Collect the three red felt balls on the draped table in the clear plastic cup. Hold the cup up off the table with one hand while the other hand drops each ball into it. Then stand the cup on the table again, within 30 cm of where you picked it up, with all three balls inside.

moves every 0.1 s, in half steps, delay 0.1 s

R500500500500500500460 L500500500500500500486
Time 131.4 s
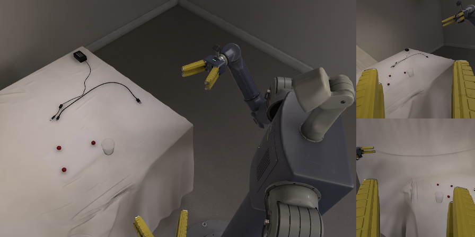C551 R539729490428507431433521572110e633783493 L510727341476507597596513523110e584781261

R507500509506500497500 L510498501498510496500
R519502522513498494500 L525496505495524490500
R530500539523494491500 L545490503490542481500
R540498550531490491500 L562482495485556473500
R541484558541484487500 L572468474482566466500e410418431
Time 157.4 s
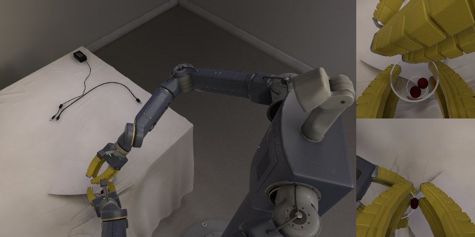C551 R448780395439564453438498578012e529732494 L451799394462556574589500546046e491713284

R506516479
R501510488500498498500
R502504498
hold
hold
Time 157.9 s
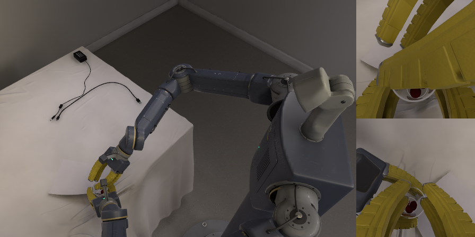C551 R449782392442566452436500577027e528732493 L451799394462556574589500546046e491713284

hold
hold
R514488515
R528476531500504498500
R539466558500512498500
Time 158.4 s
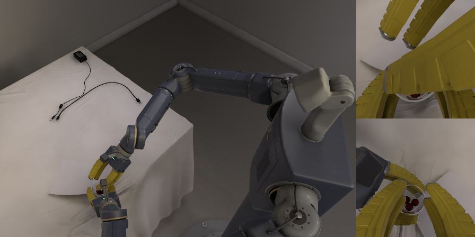C551 R451780393442566452436500577032e529731494 L451799394462556574589500546046e491713284

R543466578500518498538 L500500502
R539470600502526498500e556496570 L497502510500498500500
R535480615502532496500 L492506523500494500500
R528490622502536496500 L486514534500492500500
R520494627502536496500 L485522544500490500500
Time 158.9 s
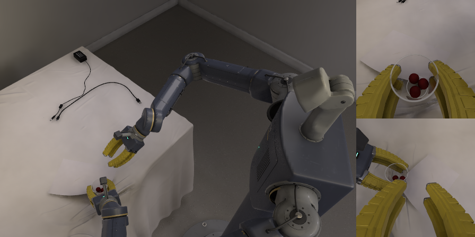C551 R461773417435567465454501589034e541729511 L449800397460556573588500548046e490713287

R514500627502536496500 L483528550500490500500
R512504629502538496500 L486532556500490500500
R512506627502536498500 L488532558500490500500
R510504628502534498500 L490528559498488500500
R510506626502532498500 L491520563498488500500
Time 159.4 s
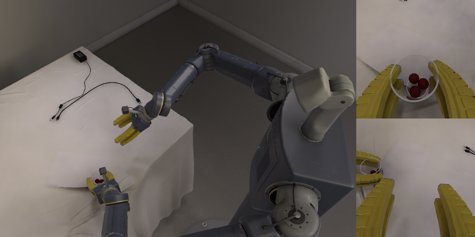C551 R465773450429569488484501599071e556726525 L446807411454556569583500555046e488720302

R511506621502530496500 L495512565500488500500
R512502607502522498500 L497506565500490502500
R512498591502516498500 L497500567500490502500
R510500569 L500498568500490500500
R507498547 L501500566500490500500
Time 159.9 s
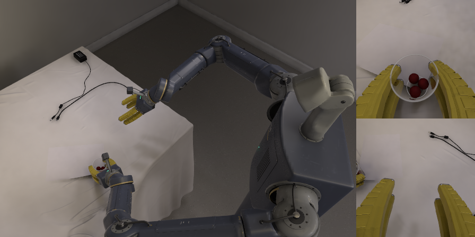C551 R468774478430571503504500600071e570721535 L444809428448556565578500563046e487724320

R505498524 L502500558500490500500
L505500550500492500500e504500558
L504500538500494500500
L503500526
L502500514500498500500
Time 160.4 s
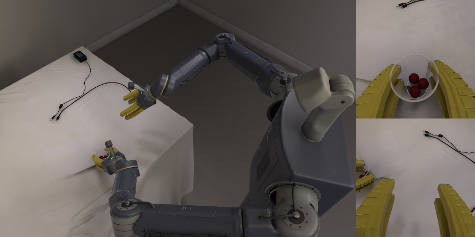C551 R468774482430571503505500600071e574719537 L445809441444556561573500568046e488725336

hold
hold
hold
L503498512500498500500
L505500524
L508500539500496500500
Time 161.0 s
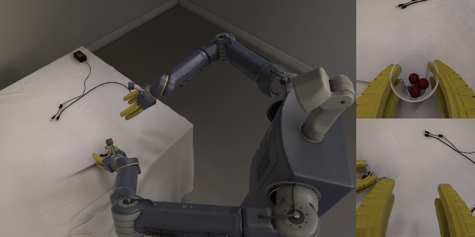C551 R468774482430571503505500600071e573719537 L445809443443556560573500569046e489725338

L507502546
L510504551500494500500
L507508547
L508512539500494502500
L505516528
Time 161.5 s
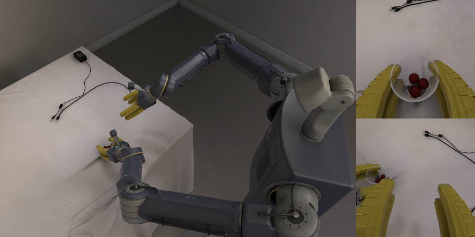C551 R468774482430571503505500600071e573719537 L447810455441556558570500571046e492727350

L504518518500496500500
L501516506
L502510502
hold
hold
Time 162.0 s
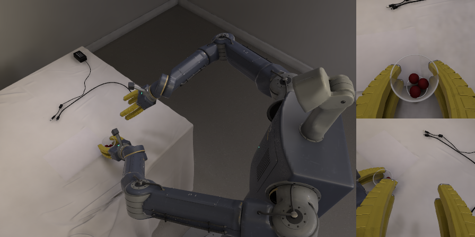C551 R468774482430571503505500600071e573719537 L448814458439556557568500573046e496731355

hold
L500500500500500500529
hold
hold
hold
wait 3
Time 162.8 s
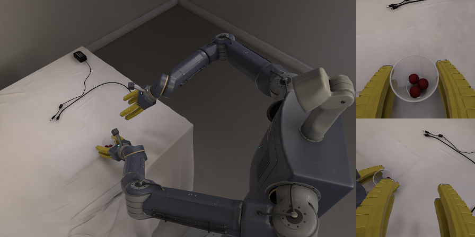C551 R468774482430571503505500600071e574719537 L448814458439556557568500573076e496731355

hold
L504492496500500500518
L513480489
L522464477
L533450468
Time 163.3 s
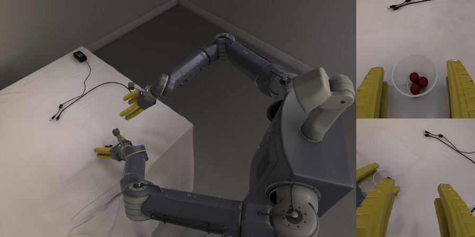C551 R468774482430571503504500600071e574719537 L450811457439556557568500573097e495730353

L540440461
L546432459e470450447
L544436459
L536444464
L529456473
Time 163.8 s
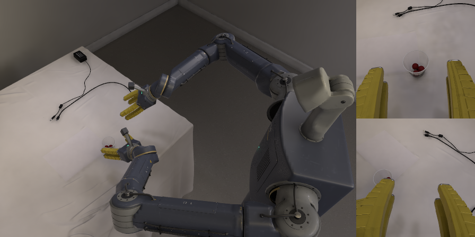C551 R468774482430571503504500600071e574719537 L460796446439556557568500573097e488720340

L522468479
L513480489
L506492495
L502498500
hold
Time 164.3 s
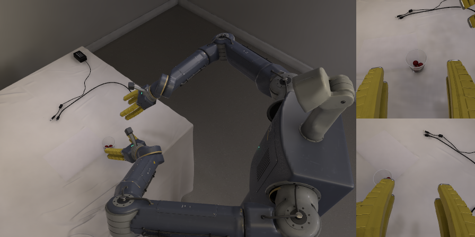C551 R468774482430571503505500600071e574719537 L464790443439556557568500573097e486715335

hold
hold
hold
hold
hold
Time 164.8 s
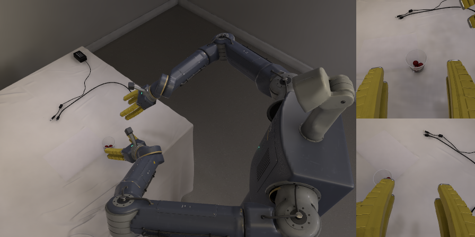C551 R468774482430571503505500600071e574719537 L464790443439556557568500573097e486715335

hold
hold
hold
hold
hold
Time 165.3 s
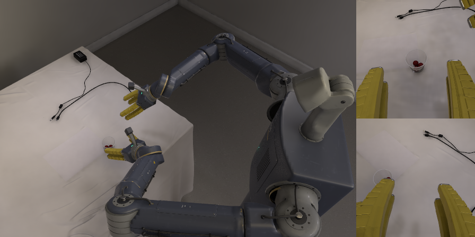C551 R468774482430571503505500600071e574719537 L464790443439556557568500573097e486715335

done
